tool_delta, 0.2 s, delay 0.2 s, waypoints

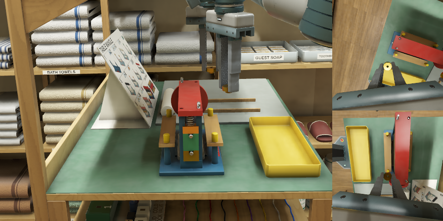R 115 280 1255, 0 100 0, -98 0 21, 27. L 135 274 1028, 0 100 0, -41 0 91, 29. Base. Camera 504, -1 31 95, 100 4 0

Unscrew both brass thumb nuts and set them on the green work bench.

R510467499500500596473 L483485532501499545472 B500500500
